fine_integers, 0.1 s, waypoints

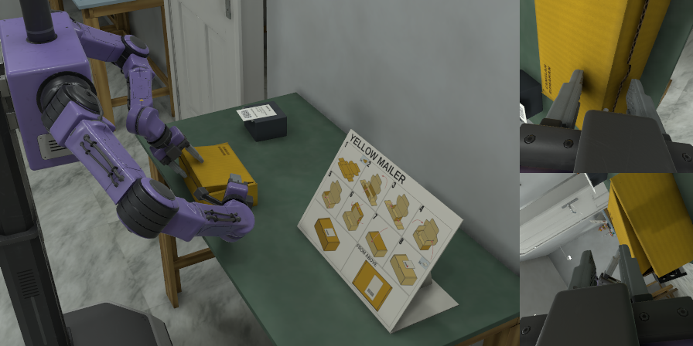R 436 -168 129, 32 93 -18, -32 -7 -94, 30. L 375 23 89, 57 1 -82, -82 -2 -57, 53. Base. Camera 4 -1478 1091, 30 77 -56, 93 -37 -1
43604,-16850,12886,-16712,5285,-304,2982,37470,2271,8903,-18921,18548,-5822,5318,0,0,0

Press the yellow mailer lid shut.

43879,-18356,13534,-16667,5341,-229,2982,37391,2296,6696,-18980,18663,-5734,5311,-6,0,3
